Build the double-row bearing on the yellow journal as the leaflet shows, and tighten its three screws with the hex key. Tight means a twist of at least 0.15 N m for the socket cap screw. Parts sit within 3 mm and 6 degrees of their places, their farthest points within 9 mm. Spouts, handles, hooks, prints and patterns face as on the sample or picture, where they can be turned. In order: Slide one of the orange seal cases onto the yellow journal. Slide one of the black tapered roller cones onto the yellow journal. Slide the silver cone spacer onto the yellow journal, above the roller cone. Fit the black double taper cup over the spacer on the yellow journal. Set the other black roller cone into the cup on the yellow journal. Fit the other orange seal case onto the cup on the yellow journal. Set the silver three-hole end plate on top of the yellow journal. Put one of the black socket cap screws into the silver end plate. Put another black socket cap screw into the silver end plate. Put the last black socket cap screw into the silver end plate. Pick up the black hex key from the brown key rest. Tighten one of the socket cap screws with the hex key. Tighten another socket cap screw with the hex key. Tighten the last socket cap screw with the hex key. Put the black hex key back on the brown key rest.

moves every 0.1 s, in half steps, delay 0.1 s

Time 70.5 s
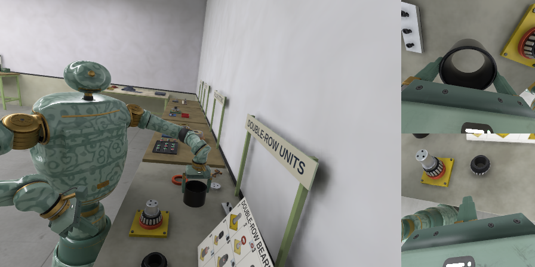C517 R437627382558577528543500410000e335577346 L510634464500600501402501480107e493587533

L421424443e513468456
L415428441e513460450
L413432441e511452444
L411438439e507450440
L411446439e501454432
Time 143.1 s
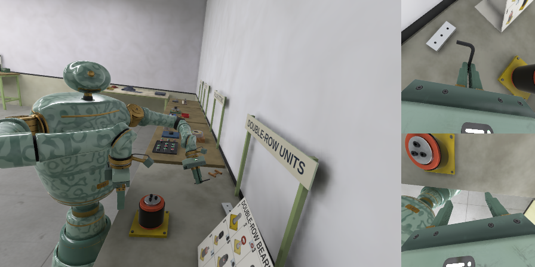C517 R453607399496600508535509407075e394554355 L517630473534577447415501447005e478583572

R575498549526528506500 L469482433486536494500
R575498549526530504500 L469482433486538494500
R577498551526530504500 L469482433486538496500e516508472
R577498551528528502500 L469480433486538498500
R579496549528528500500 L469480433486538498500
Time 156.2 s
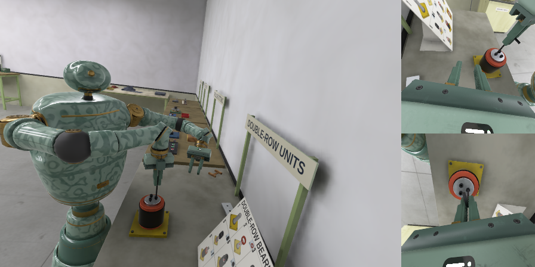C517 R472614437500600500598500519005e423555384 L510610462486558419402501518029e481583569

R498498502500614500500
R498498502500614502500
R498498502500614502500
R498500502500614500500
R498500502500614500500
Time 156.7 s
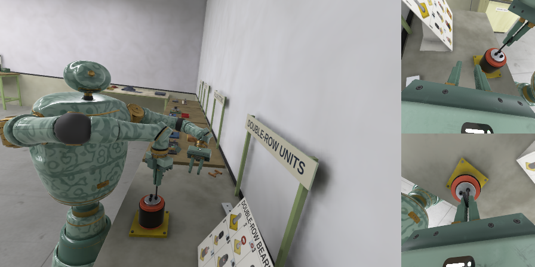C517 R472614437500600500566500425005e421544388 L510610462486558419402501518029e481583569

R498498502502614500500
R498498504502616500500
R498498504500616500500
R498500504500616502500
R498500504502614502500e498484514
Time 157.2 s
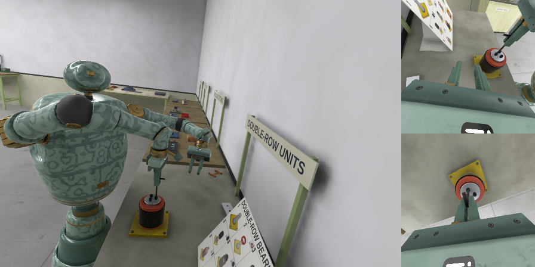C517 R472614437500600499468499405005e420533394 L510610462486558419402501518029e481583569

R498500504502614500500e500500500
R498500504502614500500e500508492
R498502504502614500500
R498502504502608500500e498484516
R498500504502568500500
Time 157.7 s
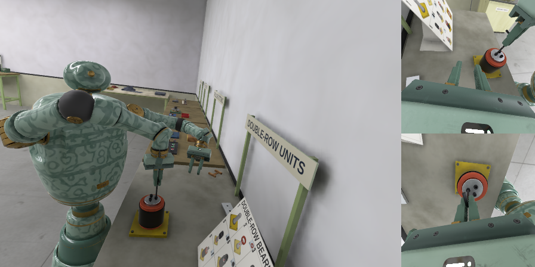C517 R472615437500600499402500479005e420531397 L510610462486558419402501518029e481583569

R498498504502526500500
hold
hold
R498500502502492500500
R498500500502484500500
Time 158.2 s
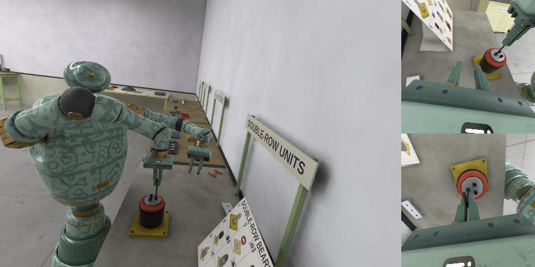C517 R472615437500600499401500489005e420530397 L510610462486558419402501518029e481583569

R498494500502482500500
R500488500502478500500
R500490500502446500500
R498496500500410500500
R498498500500392500500
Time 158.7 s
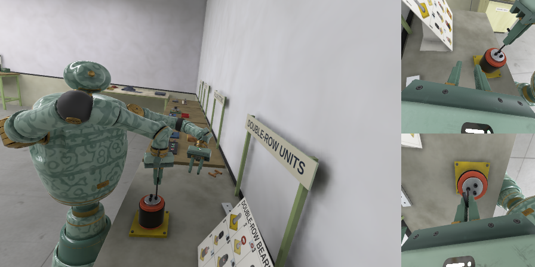C517 R472613437500600501409500459005e420532394 L510610462486557419402501518029e481583569

R500498500500390500500
R500500500500390500500
R498500500500390498500
R498500500500390498500
R498498500500390498500
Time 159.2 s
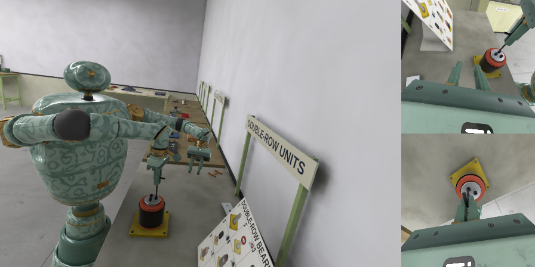C517 R472613437500600501496501400005e421546386 L510610462486558419402501518029e481583569

R500498500498390500500
R500500500498390500500
R500500500500390500500
R498500500500390500500
R498500500500390498500
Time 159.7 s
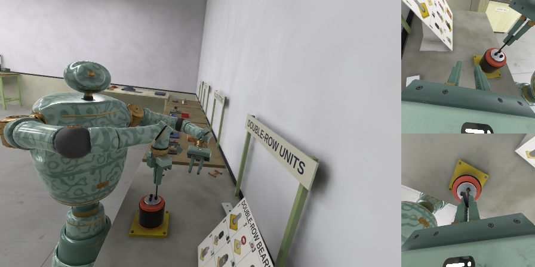C517 R472613437499600500582501443005e423557384 L510610462486558419402501518029e481583569

R498500500500390498500
R498500500500390500500
R500500500500390500500
R500498500500388498500
R498498500500390498500
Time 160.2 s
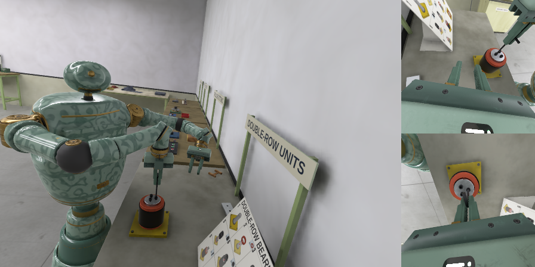C517 R472613437500600500592500539005e423567384 L510610462486558419402501518029e481583569

R498500500500390498500
R498500502500390500500e504544512
R500500502500390500500
R500500500500390500500
R500500500500390498500
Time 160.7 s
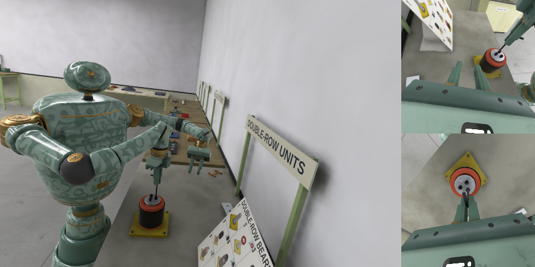C517 R472613437499600501526500597005e424576386 L510610462486558419402501518029e481583569

R498500500500390498500e500520508
R498500500500388498500e500504502
R498500500500396500500e500496500
R500500500500434500500
hold
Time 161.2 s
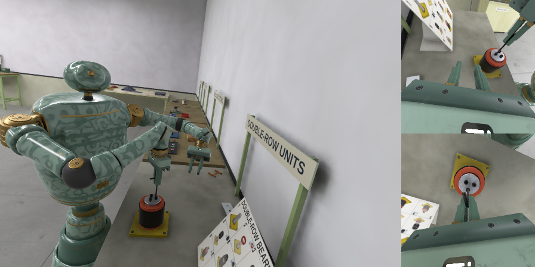C517 R472613437500600500434500575005e424580388 L510610462486558419402501518029e481583569

hold
hold
R498500502
R500502502
R500504500500504500500
R500504500500506500500
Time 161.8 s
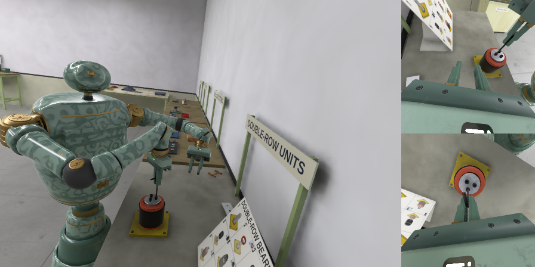C517 R472614437500600500434500575005e424580388 L510610462486558419402501518029e481583569

R498504500
R498502500500502500500
hold
hold
R498498502500546500500
R498500502500592500500
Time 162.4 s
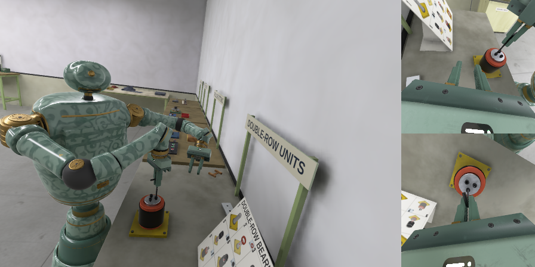C517 R472615437500600500438500578005e424580387 L510610462486557419402501518029e481583569

R498500500500612500500
R500498500500612502500
R500498500500614502500e500460492
R498498502500614500500
R498498502500612500500
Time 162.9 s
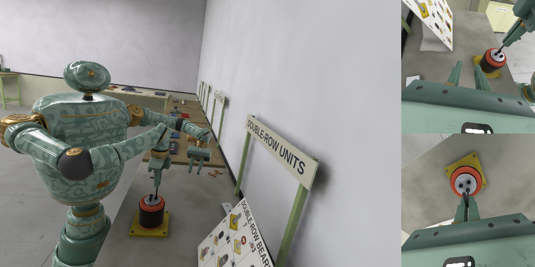C517 R472615437500600500534500594005e423569384 L510610462486558419402501518029e481583569

R498498502500612500500
R498498502500614502500
R498498502500614502500
R498498502502612500500
R498498502500612500500
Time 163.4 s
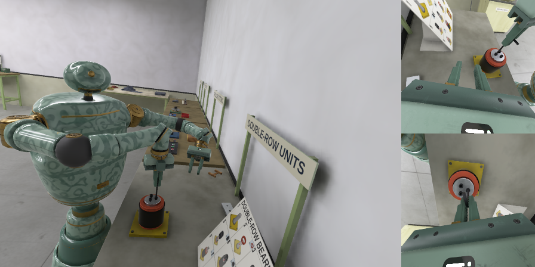C517 R472615437500600500595500530005e423559384 L510610462486558419402501518029e481583569

R500498502500614500500
R500498502500614500500
R500498502500612500500
R500498502502612500500
R498498500502612500500
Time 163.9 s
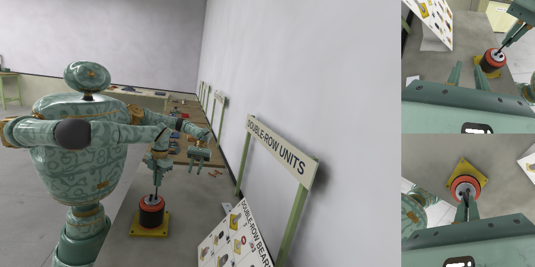C517 R472615437499600499568500426005e422546387 L510610462486558419402501518029e481583569

R498498502500614500500
R498500502500614500500
R498500502500612500500
R498500502500612500500
R500500502500614502500e496472522
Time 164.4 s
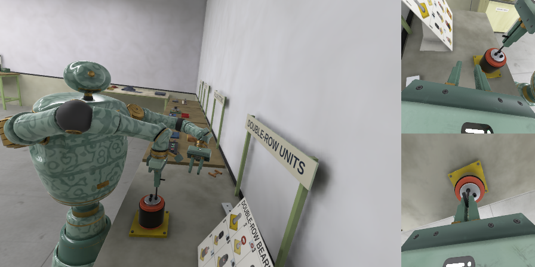C517 R472615437500600500482500402005e421537391 L510610462486558419402501518029e481583569

R500500502502614500500e498484512
R498500500502612500500e498494502
R498500500500612500500e496496498
R498500502500614500500
R498500502500614500500
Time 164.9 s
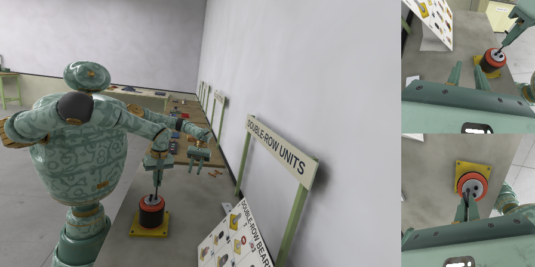C517 R472615437500600500403500475005e420532396 L510610462486558419402501518029e481583569

R498500502500604500500
R500498502500560500500
R500496502502514500500
R500490500502490500500
R500486500502478500500
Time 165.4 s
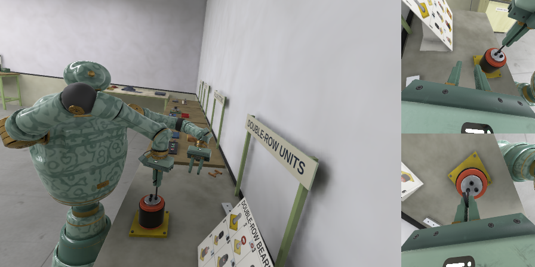C517 R472615437500600500405500530005e419528400 L510610462486558419402501518029e481583569

R500490502500444500500
R498496500500406498500
R498500498500388498500
R500498498500386500500
R500498500500386500500
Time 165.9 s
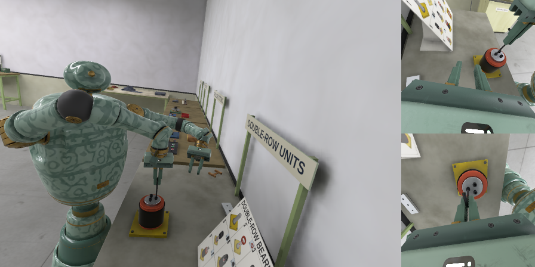C517 R472613437500600500404500471005e420533394 L510610462486558419402501518029e481583569

R500500502500386500500
R498500500500384500500
R498500500500386498500
R498500500500386498500
R500500500500386500500
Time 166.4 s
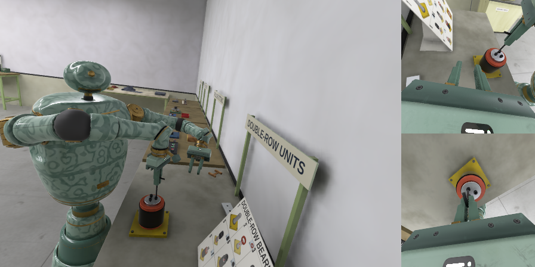C517 R472613437500600500477500403005e421545387 L510610462486558419402501518029e481583569

R500498500500384500500
R500498500500384498500
R498500500498386498500
R498500500498386500500
R498500500500386500500
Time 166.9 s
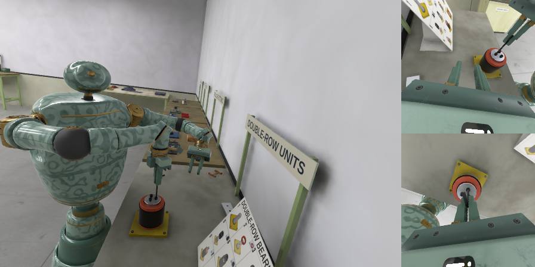C517 R472613437500600500579500439005e423558384 L510610462486558419402501518029e481583569

R500500500500386500500
R500500500500386498500
R500500502500384498500
R498500502500384500500
R498500500500386500500
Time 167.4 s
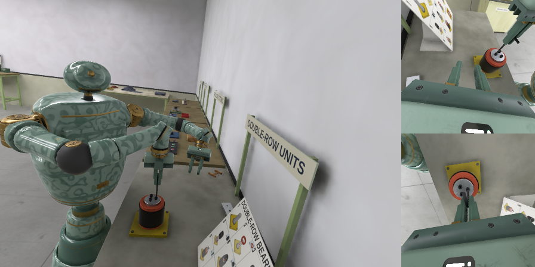C517 R472613437500600500592500538005e424569384 L510610462486558419402501518029e481583569

R498500500500386500500
R498500502500384498500
R498500502500386498500
R500500500500386500500
R500500500500384500500
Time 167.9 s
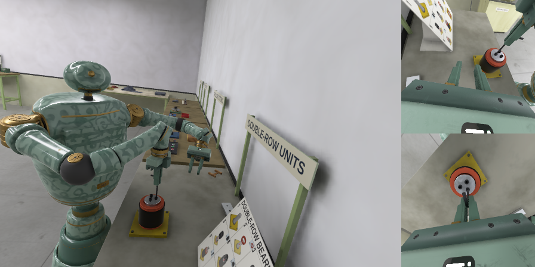C517 R472613437500600500514500599005e424578387 L510610462486558419402501518029e481583569

R500500500500384498500e500512504
R498500500500386498500e500498498
R498498500500386500500e500494498
R498498500500386500500e500502502
R500498502500394500500
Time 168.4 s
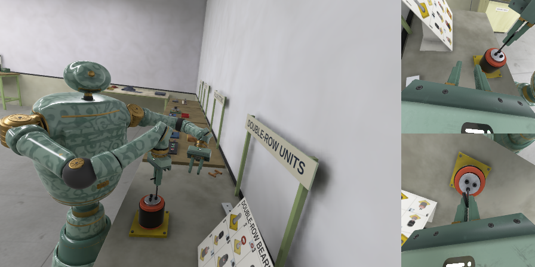C517 R472614437500600500428500569005e424580388 L510610462486558419402501518029e481583569

R500500502500432500500
R498500500500474500500
hold
hold
R500502500500500500500
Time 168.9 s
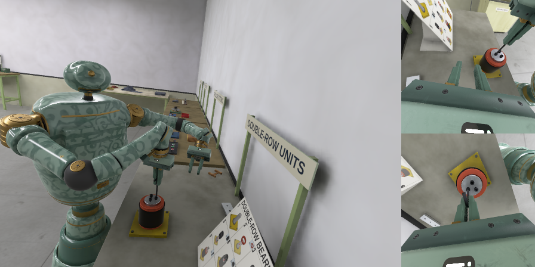C517 R472613438500600500403500525005e424582389 L510610462486558419402501518029e481583569

R498504500
R498506500
R498504500500508500500
R500504500500546500500
R500502500500588500500
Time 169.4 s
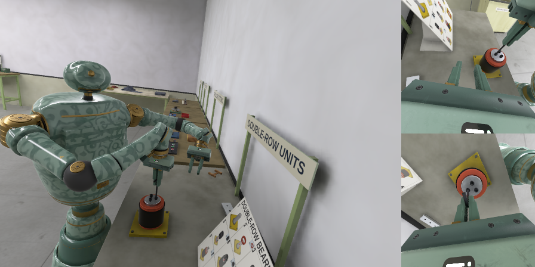C517 R472615437500600500405500530005e424582388 L510610462486558419402501518029e481583569

R500500500500608500500
R500500500500612500500
R500500500500614500500
R498498500498614500500e498464490
R498498502498614500500
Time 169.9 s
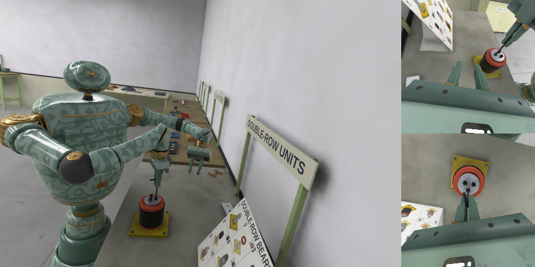C517 R472615437499600501473499596005e424572385 L510610462486558419402501518029e481583569

R498500502500614500500
R500498500500614500500
R500498500500614500500
R500498500500614502500
R498498500500614500500
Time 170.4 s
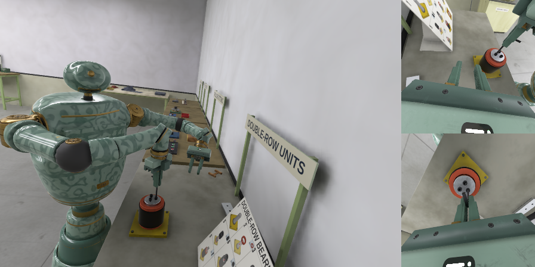C517 R472615437500600500561500579005e423563384 L510610462486558419402501518029e481583569

R498498500500614500500
R498500502500614500500
R500500502500614502500
R498500502500614502500
R498500502500614500500
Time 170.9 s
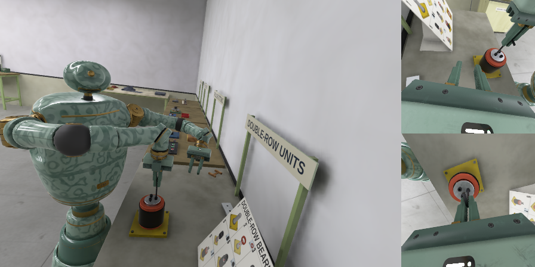C517 R472615437500600500599500488005e422552385 L510610462486558419402501518029e481583569

R498500502500612500500
R500500500500612500500
R500500500502614502500
R500500500500614502500
R498500502500614500500
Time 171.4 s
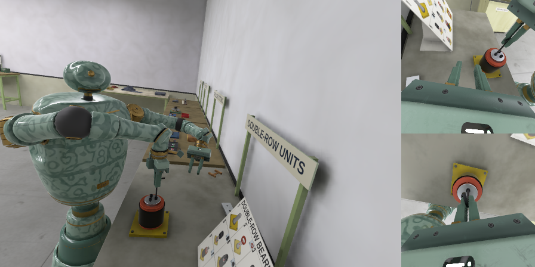C517 R472616437500600500540500408005e421541389 L510610462486557419402501518029e481583569

R498500502500614500500
R498500500500614500500e498474522
R498500500500614502500e500492508
R498500500500614502500e500500500
R498500500500614500500e500500500
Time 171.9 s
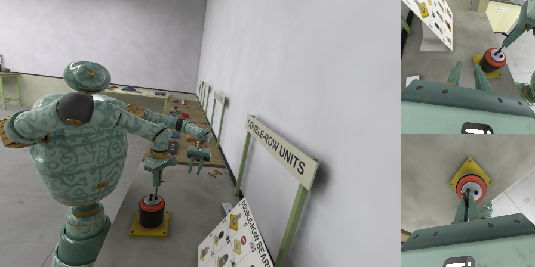C517 R472616437500600500433500426005e420533394 L510610462486557419402501518029e481583569

R498500500500614500500
R498500502500614500500
R498500502500604502500
R500498502500560500500
R500496502500514500500
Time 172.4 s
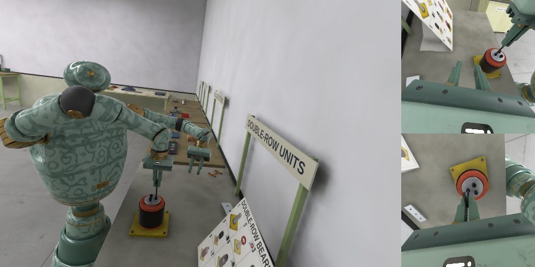C517 R472616437500600500400500507005e419529399 L510610462486558419402501518029e481583569

R500492500502490500500
R500486500502478500500
R498488500502444498500
R498494500500408498500
R498500500500388500500
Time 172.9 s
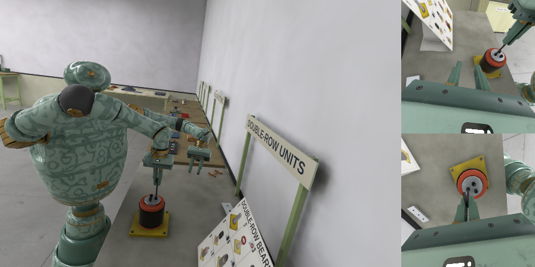C517 R472614437500600500401500486005e419531395 L510610462486557419402501518029e481583569

R500500500500384500500
R500500500500386500500
R500500500500386498500
R500500498500386498500
R498500500500384500500
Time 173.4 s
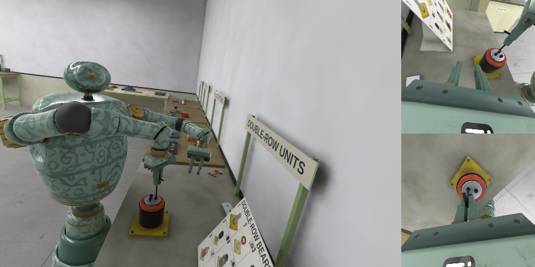C517 R472614437500600501462500407005e421543387 L510610462486557419402501518029e481583569

R498498500500384500500
R500498500500386498500
R500500500500386498500
R498500500498386498500
R498500500498386500500
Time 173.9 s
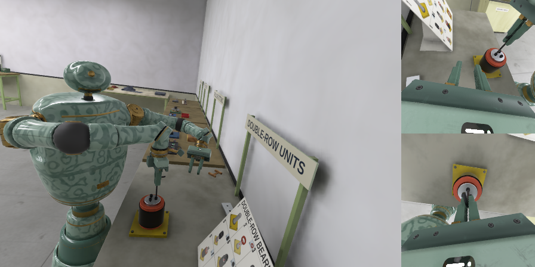C517 R472614437500600501562501421005e422555384 L510610462486558419402501518029e481583569

R498500502500384500500
R500500502500384500500
R500500500500386498500
R500500500500386498500
R498500500500386500500
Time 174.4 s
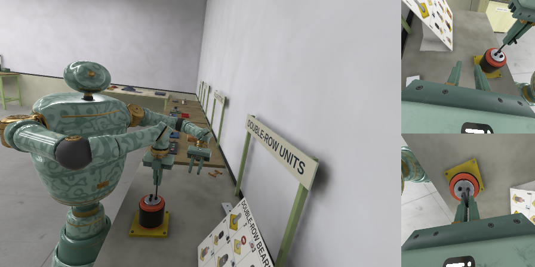C517 R472614437500600500599500514005e423566384 L510610462486558419402501518029e481583569

R498498500500384500500
R498498500500384498500
R498500502500386498500
R500500502500386500500
R500500502500386500500
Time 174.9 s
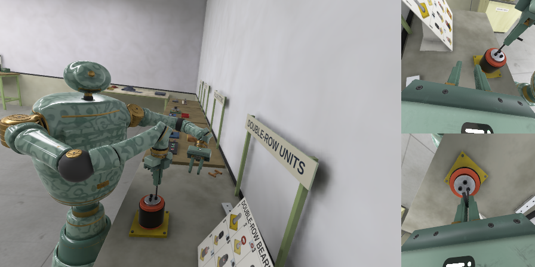C517 R472614437500600500538500593005e424575386 L510610462486558419402501518029e481583569

R498500500500384500500
R498500500500384498500e500528510
R500500500500386498500e500512504
R500500500500386498500e500500500
R498500500500386500500e500502502
